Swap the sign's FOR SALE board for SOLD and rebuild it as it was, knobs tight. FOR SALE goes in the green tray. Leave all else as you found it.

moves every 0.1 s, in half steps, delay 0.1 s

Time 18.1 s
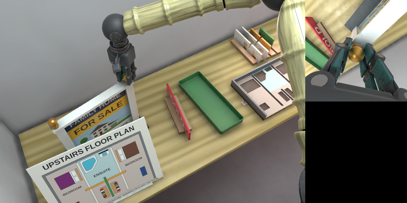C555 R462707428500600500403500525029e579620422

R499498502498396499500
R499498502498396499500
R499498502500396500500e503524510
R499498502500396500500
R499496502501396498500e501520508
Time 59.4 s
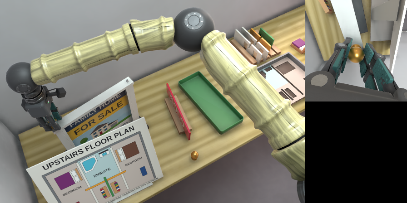C555 R402707379500600499510499401029e519634402

R500496497500500500513
hold
hold
hold
R498502499500506500500
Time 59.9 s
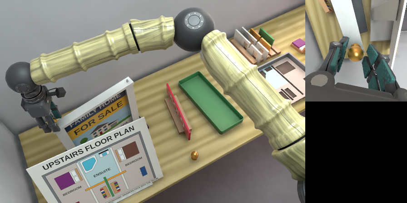C555 R402706379500600499510500401042e519634402

R498500499500540500500
R501498498500580500500e499482492
R501498498500598500500
R500500500500602500500e499478489
R500500500500604500500
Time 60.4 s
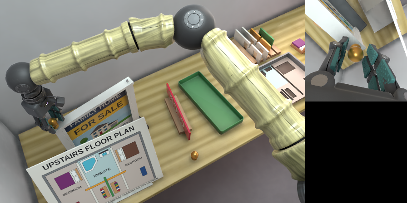C555 R402706379500600499443499418042e519629400

R500498500501604498500e498478486
R501498498501604498500
R500500497500602500500
R498498499500602500500e497476485
R500498500500602500500
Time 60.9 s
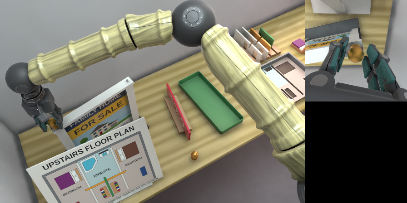C555 R401706379500600500400500502042e518623395

R500500500500604500500
R501498498501606498500e496472476
R501498498501608498500
R500500500500610500500e494470475
R500500500500608500500
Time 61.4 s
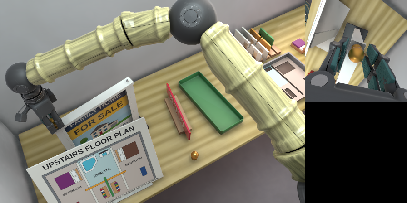C555 R401706379500600500450500586042e516614389

R500498500500608500500e491470470
R501498498501608498500
R501498498501608498500e491468463
R500500497500608500500
R498500499500608500500e489470459
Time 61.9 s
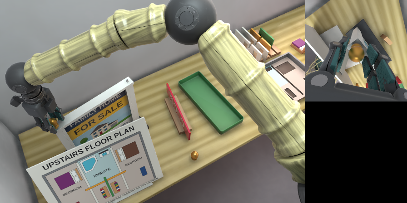C555 R401706379500600499549501587042e514606379

R500500500501608498500
R500498500501608498500e488472454
R501498498500608500500
R502500501500608500500
R500500500501608498500e482478445
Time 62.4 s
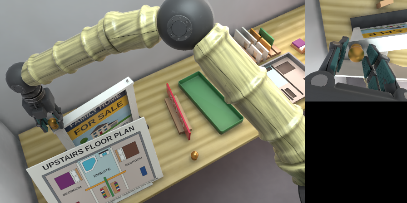C555 R402706379500600499600500503042e510598366

R500500497501610498500
R500498497501608498500e483482444
R500498500503608500500
R502500501502606501500
R500500500500608500500e479490443
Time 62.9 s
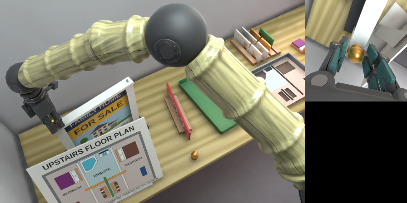C555 R401706379500600500553500415042e504593349

R500498500501600498500
R500500500501582498500
R500500500500554500500
R500500500500526500500
hold
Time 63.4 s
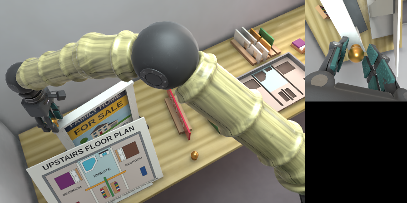C555 R401706379500600499491499400042e500593339

hold
hold
R501498498502500501460
hold
hold
hold
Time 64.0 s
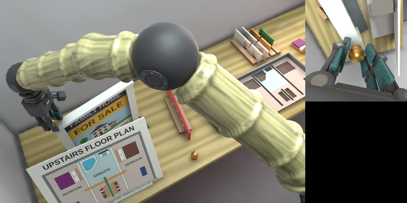C555 R401706379499600500491500400029e500593338

R500500500498478499500e507502521
R500500500498436499500
R500500500500404500500e523504559
R500500500499392502500
R501500498497392500500
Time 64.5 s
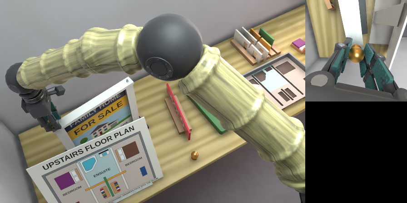C555 R401706379500600500542500409028e504593349

R501500498497392500500e523512564
R500500497497390500500
R500498497498392499500e520522565
R500498497498392499500
R501498498497392500500
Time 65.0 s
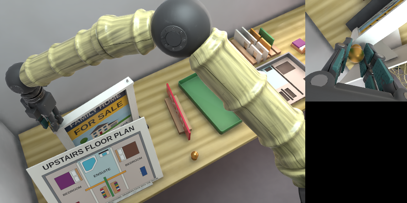C555 R401706379500600501600500491028e510598365

R502498497497392500500e517528556
R502498497498392499500
R502496497498392499500e513532551
R501496496498392499500
R502496497498392499500
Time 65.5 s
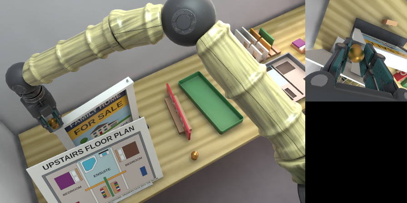C555 R401706379500600500558500581028e514605379

R502496497498392499500e511534541
R502496497498390499500
R502496497500392500500e508534535
R502494497500394500500
R501494498500392500500
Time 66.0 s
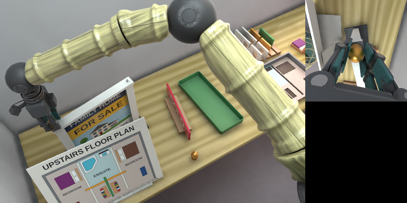C555 R401706379500600500460500592028e517614389

R501494498500392500500e506530528
R501494498500392500500
R501494498500392500500e506530525
R501494498500394500500
R501492498500398500500e501528518
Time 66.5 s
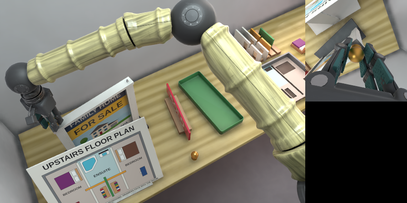C555 R401706379500600500401500513028e518622395

R501492498500396500500e504528518
R500492500500396500500e503524515
R500492500500398500500e502522514
R500492497500398500500e501520511
R500492497500396500500e501522511
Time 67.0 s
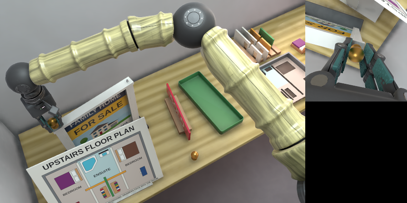C555 R402706379500600500434500424028e519630400

R500490497500400500500e500522510
R500490497500416500500e499516507
R500498497500436500500e499512504
R498502499500464500500
hold
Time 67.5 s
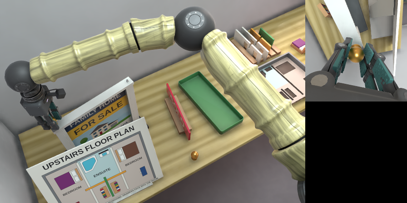C555 R402705379500600500506500400028e519634402

hold
hold
hold
R501480498
R503460500500502500500
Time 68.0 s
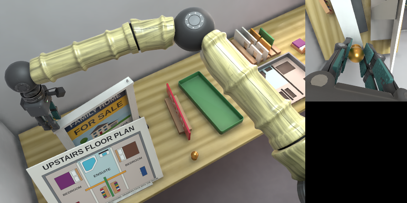C555 R402705379500600500508500400028e519633402

R511448499500510500500
R524450499500520500500e521476506
R550468504500526500500e543480523
R578488511500530500500e570478537
R598500511498532499500e585482544
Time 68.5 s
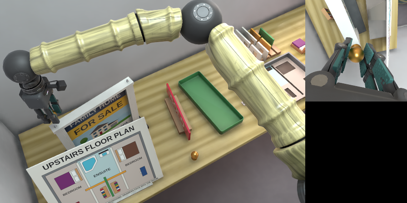C555 R410694380499600500492500400028e530626406

R605502509498534499500e589484545
R605502509498536499500e592486542
R607504510500536497500e594490539
R609506510500536497500e595496534
R607504510498534499500e598498531
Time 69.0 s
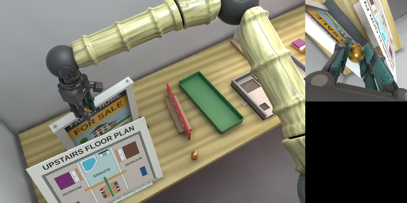C555 R438695383499600501460500408028e556623418

R607504510498534499500e599502530
R607504510500536497500e597504526
R608504509500536497500e598512524
R608506509500536497500e602518522
R605512509500536497500e599526520
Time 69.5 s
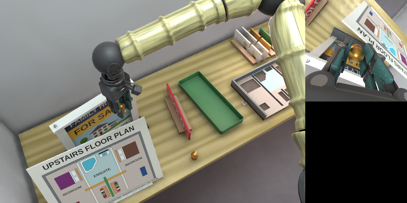C555 R468697386499600500432500427028e584625425

R602524509498536499500
R597536510498536499500
R592550509500536497500
R582564506500536497500
R567576505501536498500e563560511
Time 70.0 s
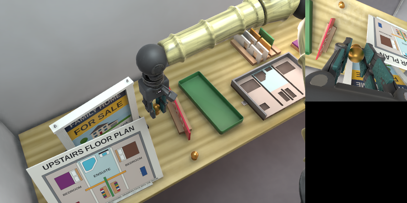C555 R494707389499600500411499455028e609638429

R548588504501538498500e540556511
R530598501500538500500
R514602498500536500500
R504602498500534500500
R500604497500534500500
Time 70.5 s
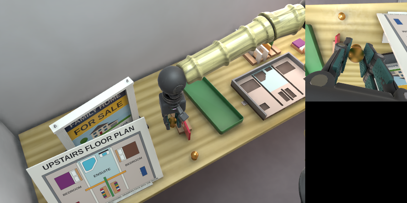C555 R504733389500600500401500489028e613648431

R498604499500534500500e468524508
R500602500499534502500e471528508
R500602500500536503500e467526507
R498600499502534501500e461524507
R500596497500530500500e459526506
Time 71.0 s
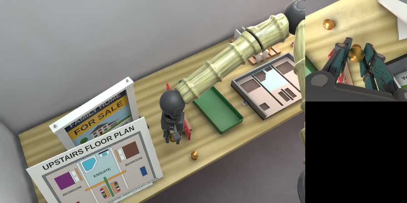C555 R504763390500600500402500522028e602655433

R498578499499520502500
R498556499500508503500
R501538498
R500524500500500500500
R498510499
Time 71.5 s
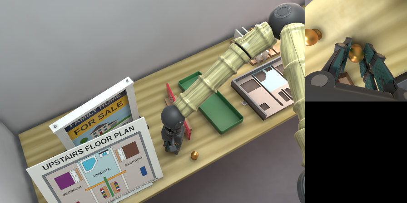C555 R504780389500600500406500534028e595658434

R498502499
hold
R501498498
hold
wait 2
R500496500
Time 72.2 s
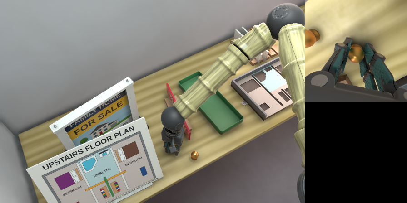C555 R504781390500600500406500534028e595658434

hold
hold
R498500499
hold
R498498499500500500536
hold
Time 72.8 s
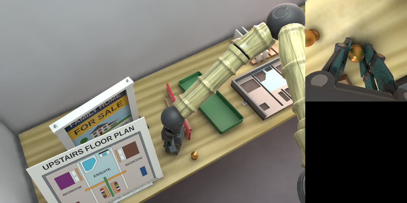C555 R504781390500600500406500534029e595658434

hold
R501500498
hold
hold
R500486500
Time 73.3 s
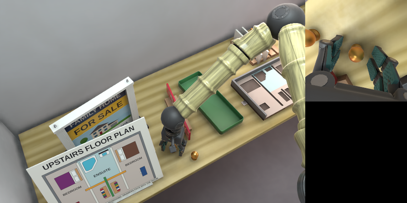C555 R504781390500600500406500534065e595658434

R500460500e520496498
R498432499500502500500e537484499
R501412498500506500500e542480495
R501400498501510498500e541478494
R498394499501512498500e541478494
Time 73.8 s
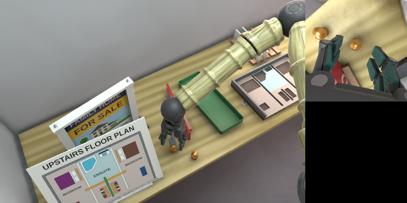C555 R504762390500600500408500538065e605654433

R498394499500512500500e535478492
R500392500500512500500e535478492
R500390500501514498500e529478492
R498392499500514497500
R496392499500512497500
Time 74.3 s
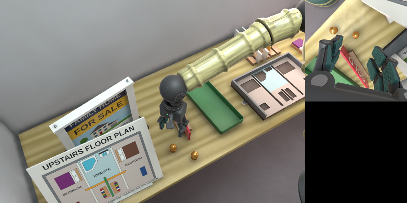C555 R504732390500600500413500549065e615648431

R493392502501512498500
R479398504500514500500e493464492
R454408507498514499500e461452492
R426424513500514497500e435440492
R408446516501512498500
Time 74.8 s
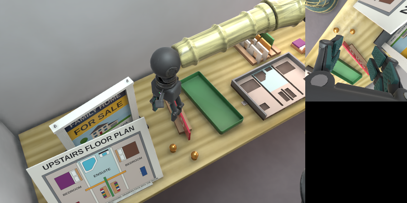C555 R495705392500600500420500560065e609636429

R400466517500512500500
R397480518502512501500
R393490520502514501500e400466485
R393496520500514500500e403480484
R391498521502512501500e405482481
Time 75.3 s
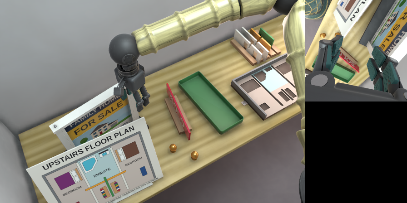C555 R466700397501600500428501569065e582625424

R393498520502512501500e403484477
R394498518502512501500e405490476
R393498520500512503500e405494471
R407498518500512503500e419500474
R428498514502510501500e436502478
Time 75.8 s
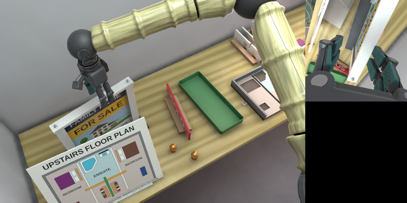C555 R438699402501600499436501577065e555622417

R454498510e460502486
R482500504
hold
hold
R500500500
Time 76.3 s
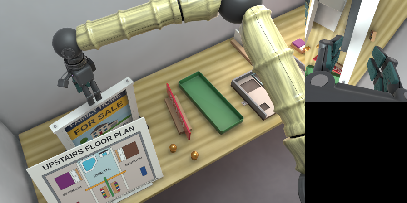C555 R432699403501600500437501578065e550622415

hold
R498500499
R500500500
hold
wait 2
R500516497500502500486
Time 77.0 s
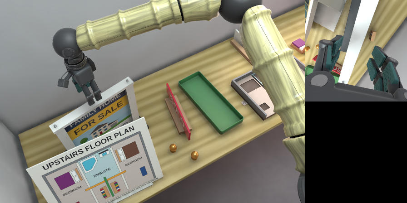C555 R432699404501600500437500578065e550622415

R500534497
R500544500
R500544500500502500500
R501540498e498518506
R500534497e499520507
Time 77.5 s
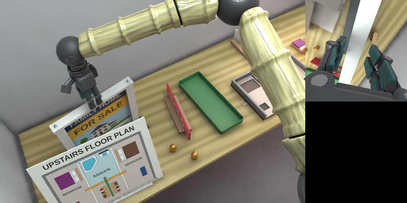C555 R432709404501600500439501579051e548626416

R500520497e499512504
Re502502501
R501498498
hold
hold
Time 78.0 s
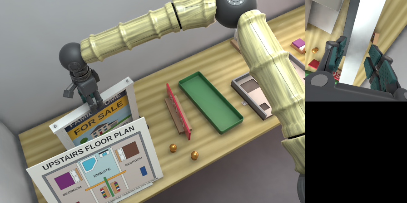C555 R432713403501600500439500579051e548628417

hold
R498500499500500500460
R498500499500500500460
R500498497502500501460
R500498500502502501464
hold
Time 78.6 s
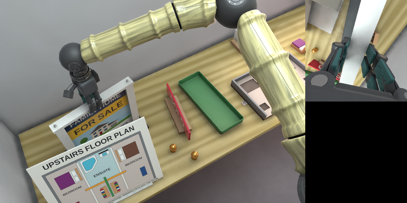C555 R432713403500600500439500579036e548627416

hold
R500492500
R500476500
R498464499
R498462499
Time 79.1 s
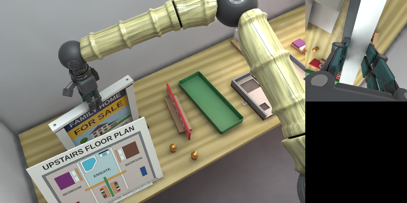C555 R432709404500600500439500579036e549626416

R498472499
hold
R501496498
hold
hold
hold
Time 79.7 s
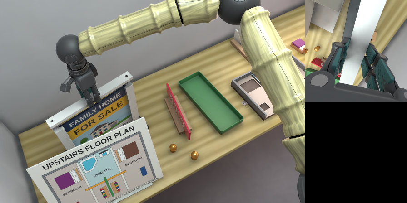C555 R432705404500600500439500580036e549624415

hold
R500498497
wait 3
R509478505
R519460515500502500500e528492507
R541464535499506502500e548498517
R562480554500506500500e567504525
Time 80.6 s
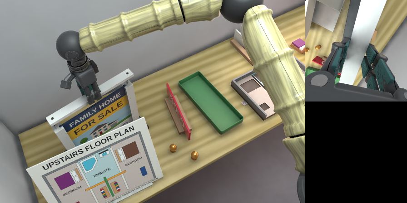C555 R435700406500600500440500580036e555623417

R576488565498506499500e579508529
R579490570498506499500e583512527
R581490572500506500500e585514524
R582490570501508498500e582516522
R582488570501508498500e579518519
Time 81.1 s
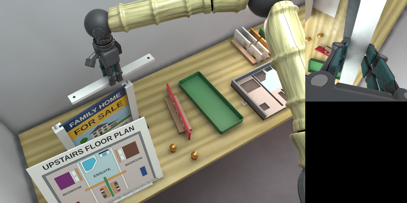C555 R456697425499600500445500584036e578626424

R581492572501506498500e579522516
R581494572501506498500e578524514
R581496572501506498500e575526511
R581502572501508498500e574530510
R579508570500508500500e569534509
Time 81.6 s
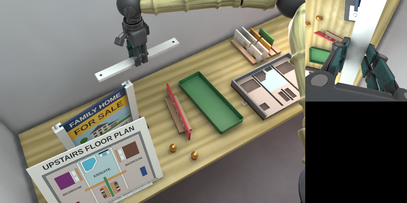C555 R479696445500600500451500587036e600634428

R581516572500506500500e568538508
R581522572501508498500e565542505
R579530568501508498500
R574538564501508498500
R571544561501506498500
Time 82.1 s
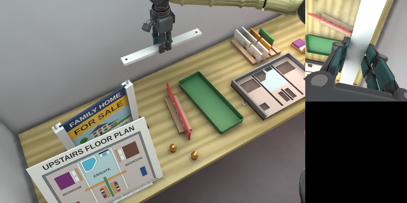C555 R501702465500600500457500590036e618645430

R570552563501506498500
R568558559500508500500
R563562555500508500500
R560568553503508500500
R556572549503506500500
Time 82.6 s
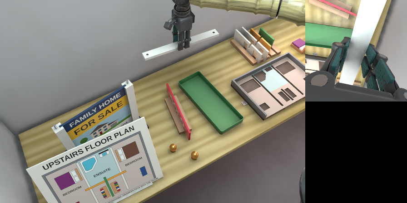C555 R520719482500600499464501593036e629657429

R554578545500506500500
R551576542500506500500
R552580541503506500500
R550578540503508500500e513534500
R550578537501508498500
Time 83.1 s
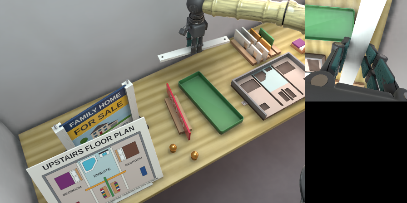C555 R536742496500600499470501595036e635666429

R548578536503506500500
R547574534503506500500
R548578533503506500500
R539580525503506500500
R529584515501506498500
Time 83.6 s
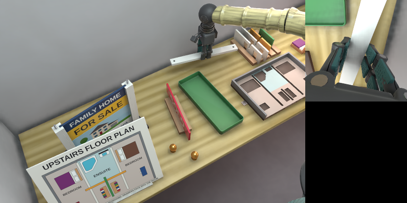C555 R550766509500600499476501597036e635669429

R513570503500504500500
R502552491
R500536484
R500520484
R501506486
